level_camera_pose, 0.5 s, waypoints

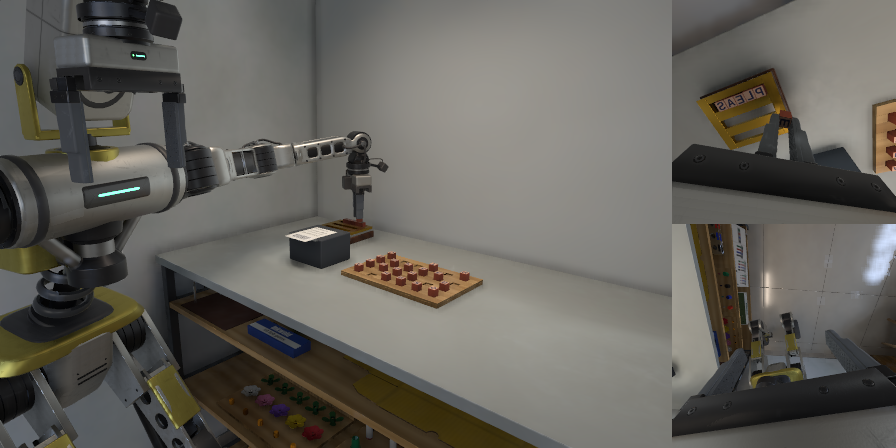R -215 60 490, 0 100 0, -45 0 -89, 110. L 65 311 1324, 1 100 1, 24 1 -97, 15. Base. Camera 396, 0 25 97, 100 0 0
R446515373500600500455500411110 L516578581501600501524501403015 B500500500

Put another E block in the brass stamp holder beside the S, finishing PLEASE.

R446515372 L506578602502600501449502414000
